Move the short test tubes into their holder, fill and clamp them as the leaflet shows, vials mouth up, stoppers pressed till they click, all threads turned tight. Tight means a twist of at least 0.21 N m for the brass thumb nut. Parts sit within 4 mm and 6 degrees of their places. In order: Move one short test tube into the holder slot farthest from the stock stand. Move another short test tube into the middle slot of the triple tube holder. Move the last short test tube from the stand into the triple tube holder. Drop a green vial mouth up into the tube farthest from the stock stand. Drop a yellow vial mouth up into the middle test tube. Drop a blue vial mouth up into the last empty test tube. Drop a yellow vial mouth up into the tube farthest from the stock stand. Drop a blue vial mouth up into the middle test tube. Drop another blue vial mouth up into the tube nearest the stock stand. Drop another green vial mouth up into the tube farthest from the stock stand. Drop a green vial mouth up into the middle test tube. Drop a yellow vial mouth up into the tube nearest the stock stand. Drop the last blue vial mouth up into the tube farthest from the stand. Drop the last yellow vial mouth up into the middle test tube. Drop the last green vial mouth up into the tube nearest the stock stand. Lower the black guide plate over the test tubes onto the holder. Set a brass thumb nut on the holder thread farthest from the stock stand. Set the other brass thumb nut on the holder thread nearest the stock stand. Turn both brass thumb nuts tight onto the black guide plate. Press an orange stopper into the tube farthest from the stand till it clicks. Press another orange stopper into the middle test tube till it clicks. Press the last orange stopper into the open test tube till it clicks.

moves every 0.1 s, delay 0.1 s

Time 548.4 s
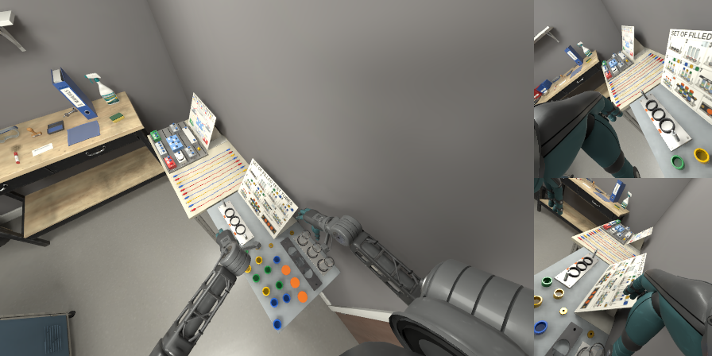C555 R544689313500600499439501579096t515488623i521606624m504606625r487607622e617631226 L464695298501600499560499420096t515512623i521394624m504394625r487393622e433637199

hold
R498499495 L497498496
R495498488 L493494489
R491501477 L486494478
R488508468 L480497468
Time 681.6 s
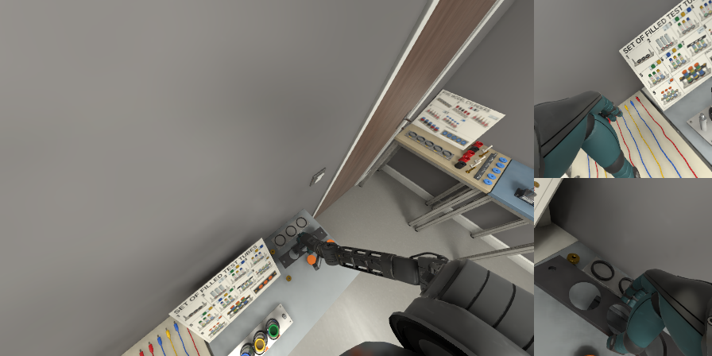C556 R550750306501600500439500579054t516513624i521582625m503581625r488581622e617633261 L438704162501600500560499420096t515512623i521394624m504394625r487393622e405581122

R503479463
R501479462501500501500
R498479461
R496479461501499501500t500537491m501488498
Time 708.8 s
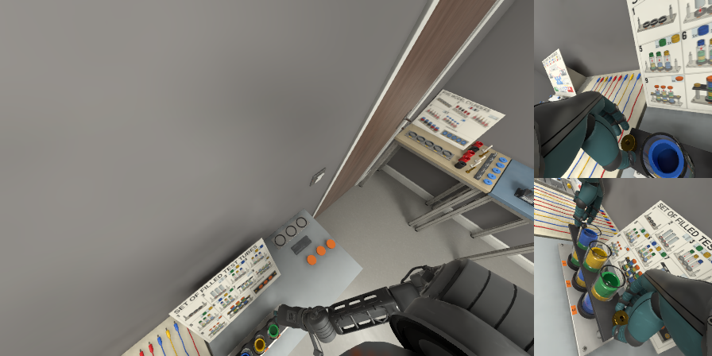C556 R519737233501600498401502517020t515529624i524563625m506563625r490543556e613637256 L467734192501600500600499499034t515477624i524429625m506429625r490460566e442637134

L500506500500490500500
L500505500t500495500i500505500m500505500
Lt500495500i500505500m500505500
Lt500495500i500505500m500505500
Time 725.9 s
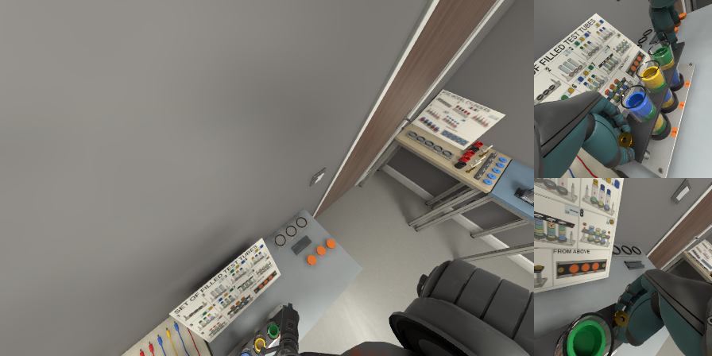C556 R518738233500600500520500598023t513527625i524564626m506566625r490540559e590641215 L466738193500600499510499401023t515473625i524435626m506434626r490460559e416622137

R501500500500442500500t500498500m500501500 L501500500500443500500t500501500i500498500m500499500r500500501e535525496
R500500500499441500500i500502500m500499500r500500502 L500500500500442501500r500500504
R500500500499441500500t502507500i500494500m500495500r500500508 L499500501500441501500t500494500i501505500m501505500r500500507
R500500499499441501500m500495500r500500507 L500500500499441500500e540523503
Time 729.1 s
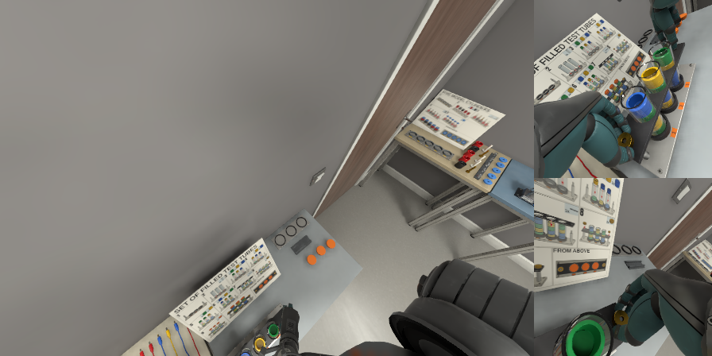C556 R519738233500600499519501598021t514528624i525564626m505564625r490543556e590640212 L467738193501600499511499401021t515472625i524437625m507434626r490457556e416622137

R501500501500442500500i500504500 L499500500500442501500
R502500500500442500500m500501500 L500500499500442501500e538526499
R501500500500442500500t500507500i499493500m501495500r500497510e527495565 L500500500499442501500t501493500i500505500m500506500r500503510
R500501500499442500500t501506500i499493500m501495500 L499501500499442501500
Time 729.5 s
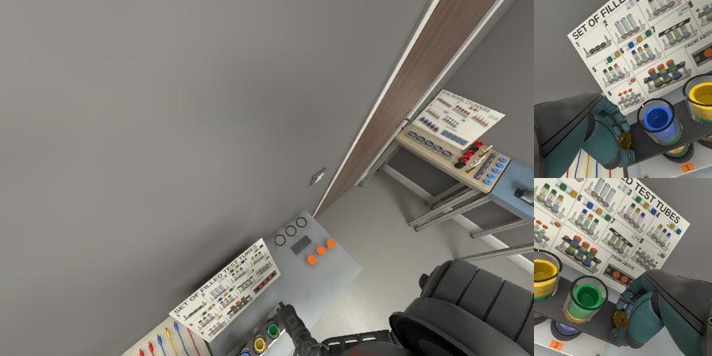C556 R519738233501600500440501580028t514525624i525568626m506568625r490543556e607639233 L467738193501600500581499441028t514475625i524433625m507432626r490457556e430632135

R502501501499446500500t501501500i499493499m500495500r500498508 L500501499499445501500t500493500i500505500m500507499
R502500502499465501500t500502499i500497499m500499500 L500500500499465501500t502494498i499502499m500503498
R501501502499486500500t499511497i499494498m500496498r500500499 L500501499499486500500t503486496i498506498m499507497r500500499
R501501499499497500500t500519495i498490497m500494497r500500497 L500501499500496500500t504479493i498510497m499511495r500500497
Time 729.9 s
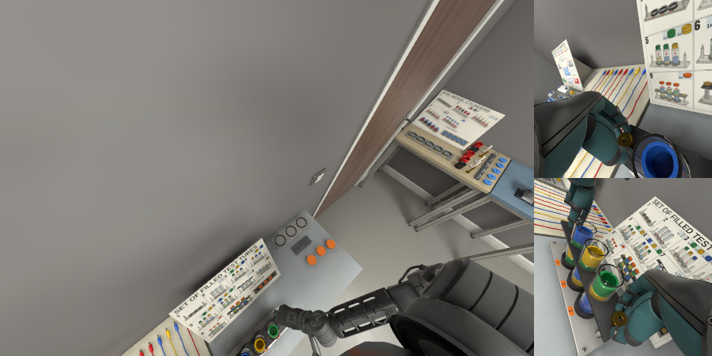C556 R519738233500600500402500521022t516526625i524563626m506563625r490540566e611637258 L467738193501600499600499509021t513471625i525436626m507435626r490460565e444639136

R500501500500503500500t501520494i498488496m500493496 L500500500500502500500t503477492i498511496m499511495
R500500500500523500500t501516496i499490497m500495498r500500497e502503470 L500500500500524500500i498512496m500511495r500500497e482493500
R499500500500546500500t502515496r500500497 L500500500500546500500r500500497
R499500500500557500500i498490497e489506430 L499499501500557500500t503479493
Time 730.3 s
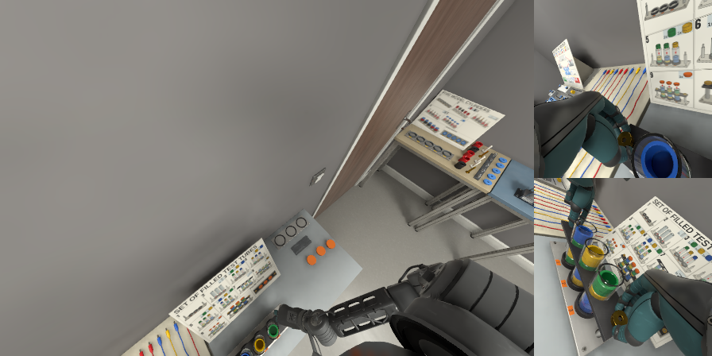C556 R519738233501600500405501531019t514529624i524563626m507562624r490540562e612638254 L467738193501600499600499499019t514470624i524436625m506436625r490460562e442639136

R499500500500559500500t504518495i498490497m499494498r500500497 L500499501501559500500r500499497
R499500501501560500500t505520494i497489496m499492497 L500499501501559500500e459475502
R499500500501560500500t506522493i497488496m499492497r500501497 L500499502500559499500
R499500501501560500500e453502451 L501499502500559499500r500499498
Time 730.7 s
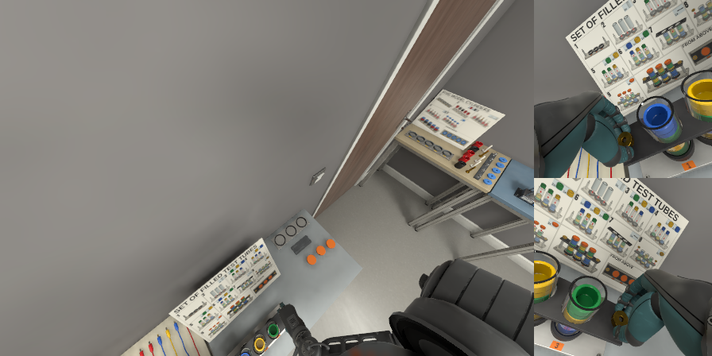C556 R519738233500600499460501592019t513529624i524562626m506562624r490540559e604639226 L467738192500600499565500424019t515470624i524436625m506436625r490459559e425629136

R499500500500556499500t505517495i499491497m500494498 L501499501501554499500t502483495i499509498m499508497
R499500500500535499500t501506499i500497499m500498499r500500501e468502481 L501499501501534499500t501494498i500503499m500503499r500501500
R499500500500508500500t500499500i500501500m500501500r500499502e493504504 L501499501500508499500t500501500i500499500m500499500r500501501
R499500501500479500500t500496500i500503500m500503500r500499501e519506525 L502500502500478499500t499503500i500497500m501496500
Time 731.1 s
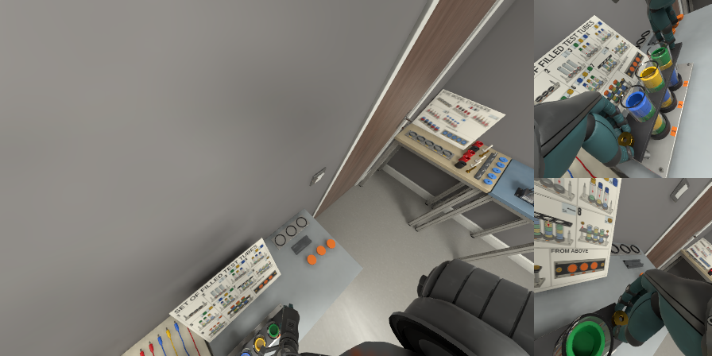C556 R519738233500600499532501595019t513529624i524563626m506563625r490541557e587640210 L466738192500600500498500400020t515471625i524436626m506436625r490458557e414621138

R499500501500457500500t500496500i500503500m500504500 L501500501500456499500t500503500i500496500m500496500
R501500501500446500500 L502500501500445500500i500497500e530523495
R501500500500443500500t500499500i500503500m500501500r500500501e541495546 L500500500500441501500
R500500500500442500500t501500500r500500504 L499500500500440501500r500500504
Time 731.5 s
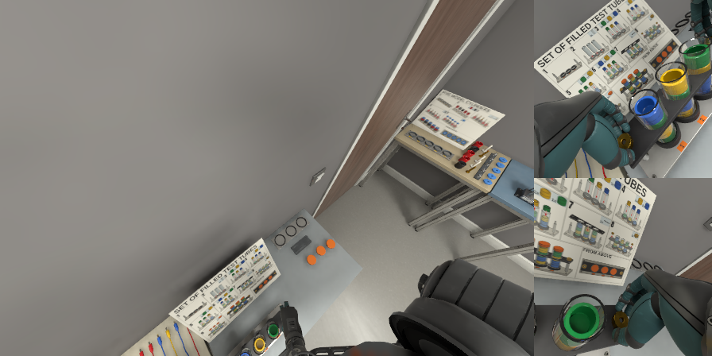C556 R519738233501600499481501598027t513525624i524566626m505567625r490540558e599641224 L467738193501600500546499411028t515475625i524432625m506432625r490459558e421626136

R500500499500441500500t502506500i499493500m501496501r500500508 L499501498499440500500t500494500i500505500m500505500r500501508
R500500500499441501500i499493499e518493568 L499501498499440500500e541522503
R500500501499444501500t501505500i500493499m501495500 L499501498499443501500t500494500i500505500m500506500
R501499502499463501500i500497499m500498499 L500500498499462501500t501500500i500505500m500500499
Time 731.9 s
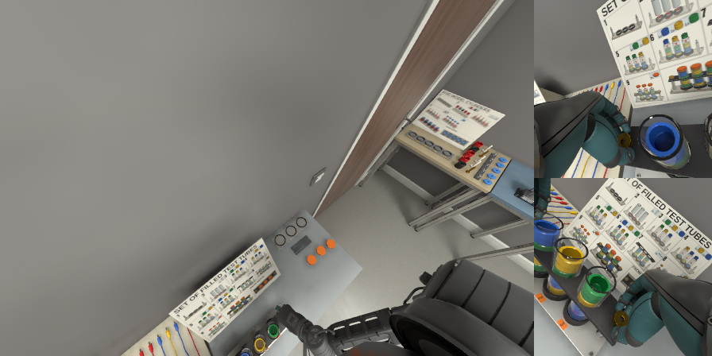C556 R519738232501600500413501550022t514527625i524563626m506565626r490540565e611639248 L467738193502600500597499477022t514472625i524435625m506434626r490460565e437636136

R501499501499485500500t500512496i499494498m500495497r500500498 L500500497499483501500i500505500
R500500500499496500500t500520494i498489497m499492496r500500497 L500500497499494500500t501495498i499502499m500505498
R500500501500501500500t500522492i498488496m499490495r500500497 L501500498499500500500t501487497i499504498m500508498r500499498
R499500501500521500500t500521493i498488496r500500497e502503473 L501501499499521500500t501481494i498506497m500510497r500500497
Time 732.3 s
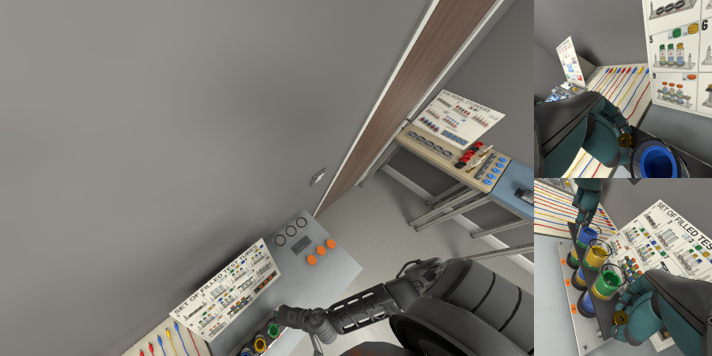C556 R520738233501600500402501518019t516529624i524563626m506564625r490540564e611637260 L467738193501600500599499512021t515472625i525438626m506434625r490460566e444640137

R499500501500544500500i498488496m500490496r500500497 L501500499500544500500t502478493i498510497m499512496
R499499501500557500500r500500497e492506431 L500500499500556500500t501478492i498511496m499513495r500500497e460480498
R499499502501559500500r500500497 L500500499500559500500t500478493r500500497
R500499502501559500500 L500500500500559500500
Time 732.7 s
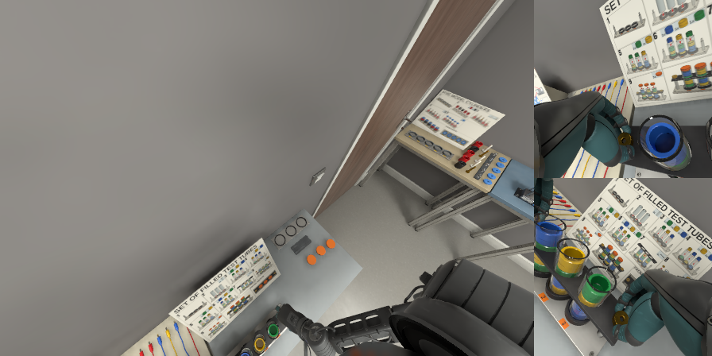C556 R519738233501600498424501565018t514529624i524561625m507564625r490540561e610639241 L467738193500600499592499460018t517469624i524438625m506435626r490460563e434635136

R500499501501559500500i498490497r500501497e462504443 L500500500500559500500i498510497r500499497e461474504
R500499501501559499500 L500499500501559499500
R500499501501556499500 L499499500501557499500
R501499500500537499500t503522493r500501499 L499500500500538500500t498478492m500511496r500499498
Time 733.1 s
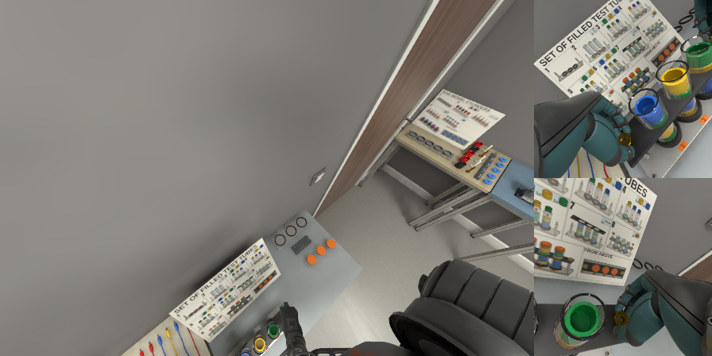C556 R519738233500600499501501600018t513529624i525561625m507564625r490541557e595640217 L467738193500600499529500404018t516470625i524439625m506436625r490459559e418624137

R501499500500514499500 L500500501500515500500
hold
R501499500500500500500t504522493m499489496r500501499 Lt498481493i498509497m500510496r500499498
Lt497484495i499507498m500508497
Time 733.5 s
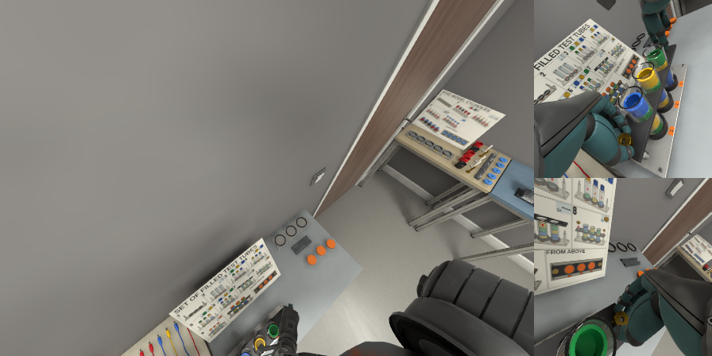C556 R518738233500600500534500594018t513529624i525561626m507564625r490542556e586640210 L467738192500600500496500400018t516470624i524438625m506435626r490458557e414621138

Rt503518495i498492498m499491497 Lt498487496i499506498m500507497r500499499
R500499500500498500500t501507498i499497499m500497499 Lt499495499i500502499m500503499r500500501
R500499500500495500500t499499500i500501500m500501500r500499501 L499500501500496500500t501500500i500499500m500499500r500501501
R500500501500477500500t499497500i500503500m500503500 L499500501500477500500t500502500i500497500m500497500r500501501e509508498
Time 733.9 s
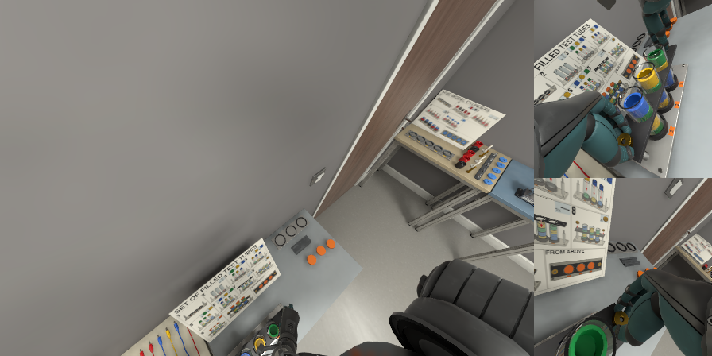C556 R519738233500600500534500594019t514529624i525561626m506564626r490543556e586640210 L467738193500600500496500400019t515471625i524438625m506435626r490457556e414621138

R500500500500456500500t499496500i500504500m500505500 L500500501500456500500t500504500i500495500m500495500
R502500500500444500500e547500546 L501500501500445500500
R501500500500441500500m500501500 L502500500500442500500m500498500
R500500501499441500500t501501500i500503500r500499504 L500500500500442500500i500498500r500501502e537525499
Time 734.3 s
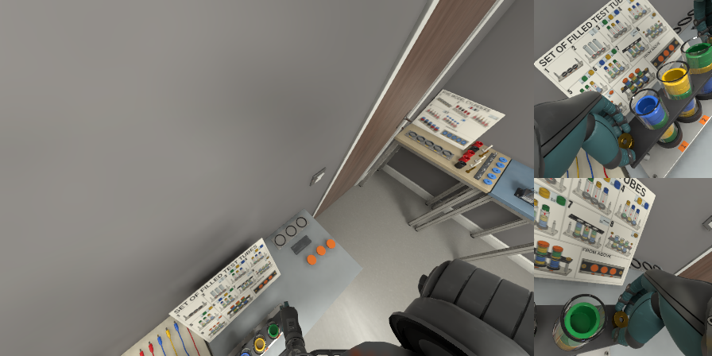C556 R519738233501600500482500598028t513524624i525566626m506569626r490542556e599640221 L467738193501600500548499412028t515475625i524434625m506430626r490458557e421627136

R500499499499441500500t502506500i499493500m500495500r500498510 L500500499500442500500t500492499i499504500m500506499r500502510
R500499500499441501500m500494500e519494570 L500500500499442501500t500493499
R500500500499444501500t501505500i499492499m500494500r500500505 L501501499499444501500t500499500m500506500
R501500501499462501500t500504499m500498499 L500500501499463501500t500499500i500501500m501500500
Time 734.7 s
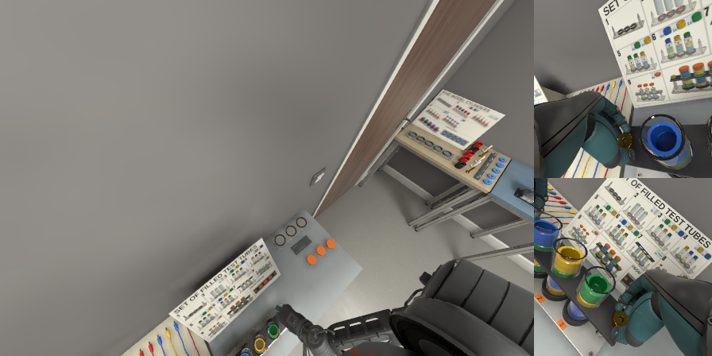C556 R519738233501600500414501550022t515527625i524563627m506565626r490540565e611639247 L467738192501600500598499478022t515472625i524435625m506434625r490460565e437637136

R501500500499484500500t500516495i498491497m500495497r500501498 L501500498499485500500t501490497i500504499m500505498r500500499
R501500499499495500500t500526491i497486495m499490495r500500497 L501501498500496500500t502479493i499509497m499510495r500500497
R500500500500501500500t501526490i497485494m499489495r500500497 L501501499500501500500t503472489i498514495m499514494
R499500500500521500500t500519494i498487496m499492497r500500497e502502473 L500500500500521500500r500500497e484494500
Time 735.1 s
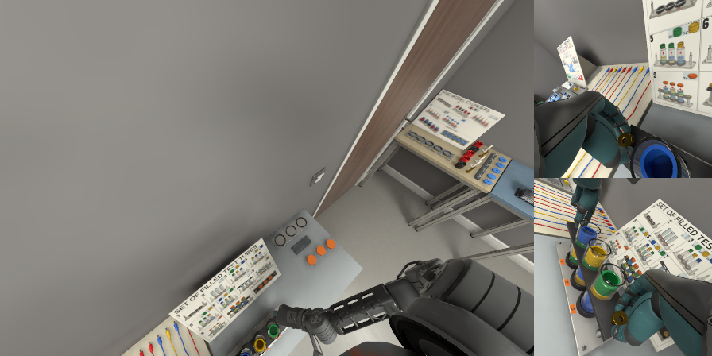C556 R520738233501600500402501518019t516529624i524562626m506564625r490541564e611637260 L467738193501600500599499512020t515470624i524437625m506435625r490460565e445640137

R499499500500544500500t500522492i498486495m500491496r500500497 L500500500500544500500t502474490r500500497
R499499500500556500500t501524492m500490496r500500497e492505430 L500500500500557500500t502477492m500512496
R500499501501559500500t503527490i497486494m500489495r500500497 L500499501500559500500t502476491m500512495r500500497
R500499501501559500500t505527490i497485495m500487495r500501497 L500499501500560499500t502474490m500513495r500499497e458475502
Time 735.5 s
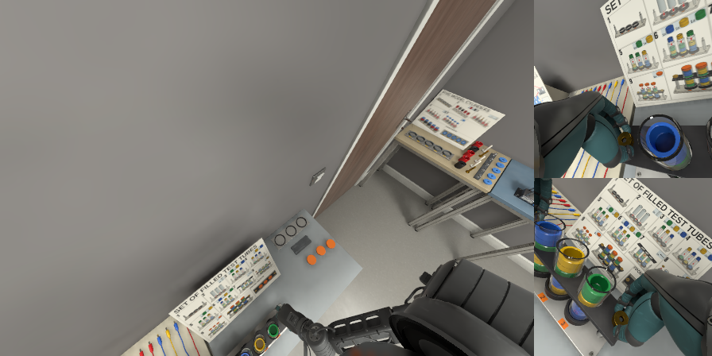C556 R519738233501600499424501565018t513529624i525561626m506564625r490541560e610639240 L467738193500600499592500461018t516469624i524437625m506435625r490460561e434635136

R500499501501559500500r500501497 L500500501500560499500
R500499501501559500500e454502451 L500499501500560499500r500499497
R500499501500557499500t504522493i497489496m499490496r500501499 L501499501501557499500t501479493i498510497m500510496
R500499500500537499500t502509498i499496499m499496499r500500501 L501499501501537499500t500492498i499504499m500504499r500501500
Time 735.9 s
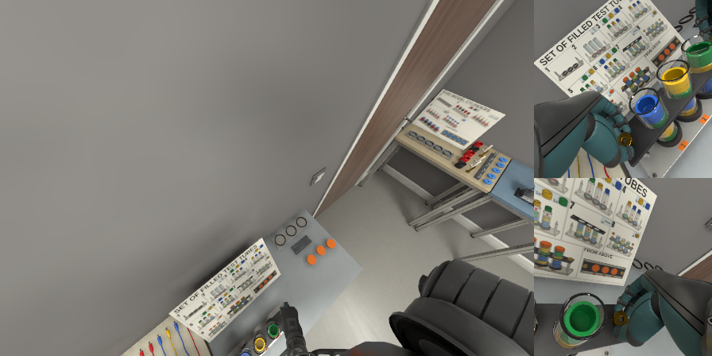C556 R519738233499600499501501600018t512529624i525561626m507564625r490542557e595640216 L467738192500600499529499404018t516469624i524437625m506435625r490459558e418624137

R500499500500511499500t500499500i500501500m500501500 L501499501500511499500t500501500i500499500m500499500r500501502
R501499500500480500500t501497500i500503500m500503500 L501500502500481500500t500503500i500497500m500497500r500500502e507507499
R500500500500456500500t500495500i500505500m500504500 L501500502500457500500t500503500i500497500m500497500
R501500500500444500500 L502500502500445500500
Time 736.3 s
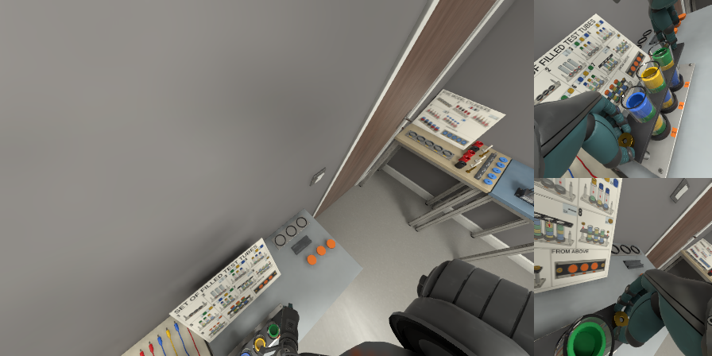C556 R518737233500600499522501598022t512527624i525562626m506566626r490542558e590640212 L466738192500600499509499400023t516472624i525435625m506434625r490459559e415622138

R500500501500441500500m500501500e543498554 L501500500500442500500e536525496
R500500500500441500500t501501500i499503499r500499503 L499500500500441501500i500499500r500500502
R500500500499441501500t503506500i499493499m500495500r500499508 L500500500500441501500t499495500i499504500m500505500r500501507
R500500499499441501500e520495570 L500501499499441500500e540523503
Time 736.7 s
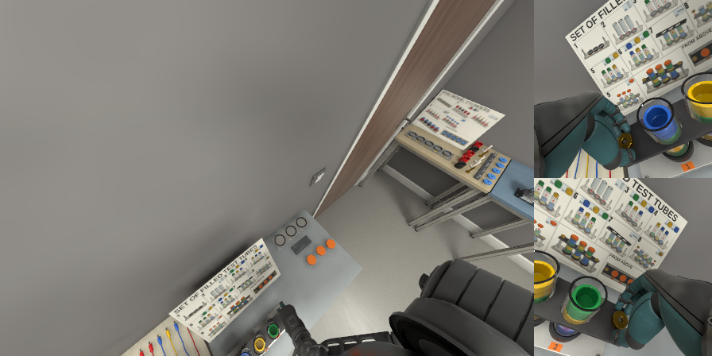C556 R519738233501600500443501582029t512524624i525567626m506568626r490541558e607639232 L467738193501600500580499440026t516474624i524434625m506432625r490459559e429632136

R500499501499443501500t502505500i499494500m500494500 L500501500499444500500t500495500i500505500m500505500
R501499501499462500500t500501500i499498500m500499500 L500500500499463501500t501496499i500502500m500503499
R501499500499484500500t500511497i498494498m500496498 L501500498499484501500t502485495i499505498m500508496r500500498
R500500498499495500500t500521493i498487495m500491495r500500497 Lt503476491i498510496m500513494r500500497
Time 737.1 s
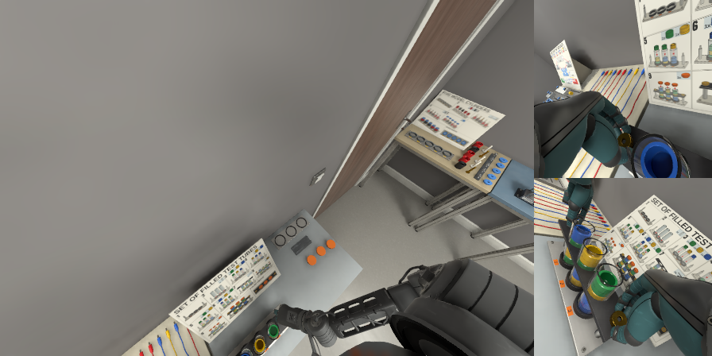C556 R519738233501600500402501522022t516527625i524564627m506563626r490541566e611637258 L467738193501600500600499509021t514471625i524437626m506434626r490460566e443639137

R500500499500500501500t502529490i497483494m499487494 L500500499500501500500t502473489i498512495m499514493
R500500499500521501500t502527490r500500497e503502471 L500500499500521500500i498513496m499515494r500500497
R499499499500544500500t502527490r500500497 L500500499500544500500t502474490r500500497
R499500499500556500500i497483494e490505429 L500499499500556500500m500515494e460480498
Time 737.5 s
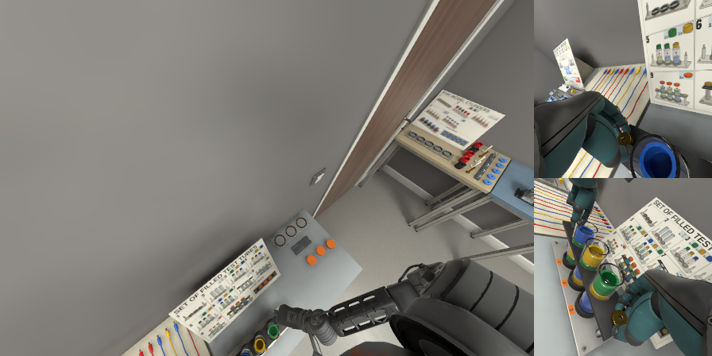C556 R520738233500600500404500530018t515529624i524563626m505562624r490541563e612638254 L467738193501600499600499500017t516469624i524437625m505435625r490460562e442639137

R499499500500559500500t504527490r500500497 L500499500500559500500r500499497
R499499501500560500500 L500499501500560500500
R499500501501560500500r500501497 L500499501500560499500e460474504
R499499501501559499500 L500499501500560499500t500474490r500499498
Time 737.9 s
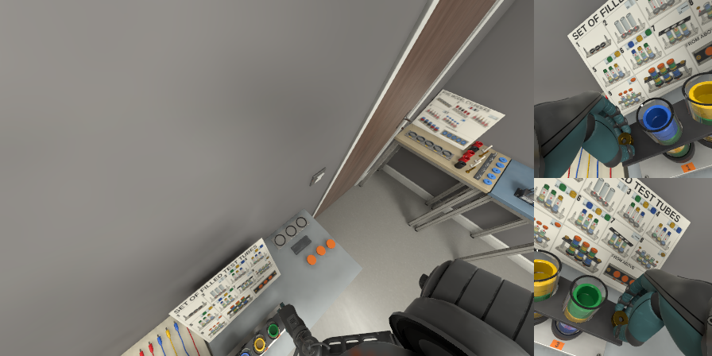C556 R519738233500600499459501591018t513529624i524562626m505562625r490541559e604639226 L467738193500600499567500426017t517469624i524438625m506436625r490459559e426630136

R499499500501557499500e452502465 L500499501501557499500
R499499500501538499500r500501498 L500499501501538499500
R499499500500515500500 L500499501500516499500t499474490r500499499
R500499500
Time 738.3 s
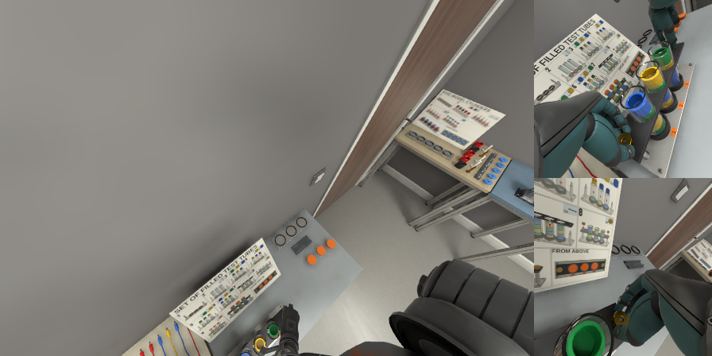C556 R519738233500600500532500595017t512530624i524562626m505562625r490542557e587640210 L467738192500600500499500400017t517469624i524438625m506436625r490458557e414621139

Rt506521493i498487496m501491497r500501500
Rt505515496i498491497m501494498 Lt499479493i498509497m500511496
Rt501506499i499496499m500497499 L500499501500499500500t500492498i499503499m500504499
R499499501500498500500t499499500i499501500m499500500r500499500 L500499501500498500500t500501500i500499500m500499500
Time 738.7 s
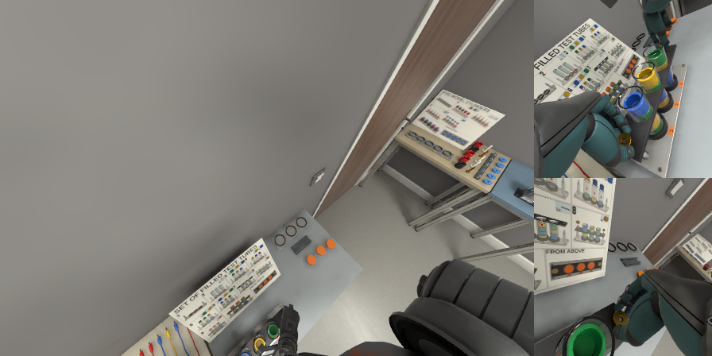C556 R519738233500600499534501594018t513529624i525562626m506563625r490543556e587640210 L467738192500600499496499400018t516470624i524438625m506436625r490457556e413621139

R499500500500492500500t499498500i500503500m499503500 L500500501500492500500t501502500i500497500m500497500
R499500500500483500500t500496500i500505500m500505500 L500500501500483500500t500504500i500495500m500495500
R499500500500470500500t501495499i499507499m501507499r500499504 L500500501500470500500t500505500i500493500m500494500r500502504e514512497
R500500501500458500500t502497500m501507500r500498506e536501534 L500500501500458500500t499504500i500495500m500497500r500501505
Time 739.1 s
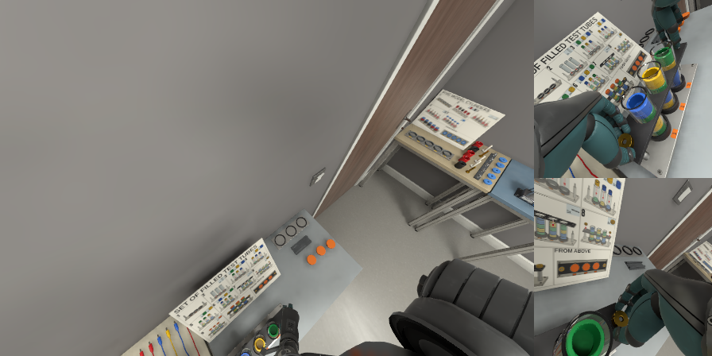C556 R519738233500600499522501598025t512526624i525566626m505566625r490542556e590640212 L467738193500600499509499400025t516473624i524435625m506433626r490457556e415622138

R502500501500452500500t502499500i499502500m501503500r500498506 L501500500500452501500t499502500r500501505
R502500500500450500500m501500500r500499506 L501500499500450501500r500501505
R501500500500450500500i500499500 L500500499500450501500m501501500r500501505e533522499
R501500500500453500500t501505500i500494500m500496500r500500503 L499501499499453501500t500494500i500504500m501505500
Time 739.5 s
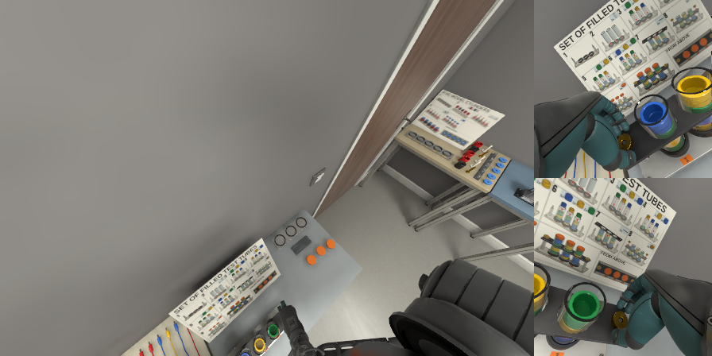C556 R519738233501600500457501590032t514523624i523570626m506571625r490540563e604640228 L467738193501600500568499427032t515477624i524430625m506429626r490459562e426630136

R501500501499469501500m500496500 L500501500499469501500m500506500
R500500500499487501500i500494500m500496500 Li500504500m500506500
Rt500504500i500494499m500496500 L499500498500498500500t500495500i500504500m500501499
Rt500499500i500499499m500496500 Lt499500500i500504500
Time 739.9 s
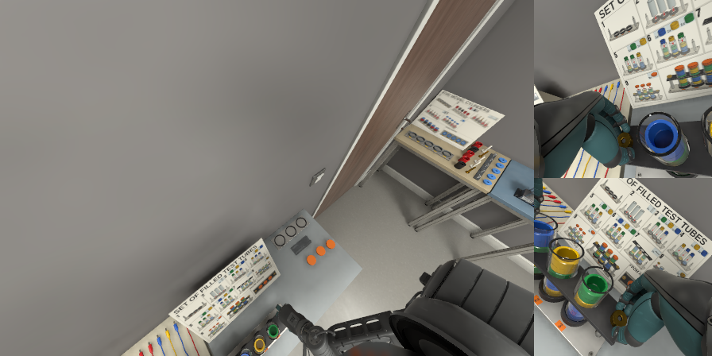C556 R519738233501600500421501561024t515527624i523565626m506567625r490540566e611639242 L467738193500600499594499465024t515472625i524434625m506433626r490460566e435635136

Rm500496501 Lt499499499i499500500m500503499
Rt501500500m500495500 Lt500490497i499504499m500508498r500500499
Rt501505499i500499500m500499499 Lt502478493i499509497m499512496r500500497
Rt502513497i499495499m500497498r500501498 Lt502475491i499511496m499513495
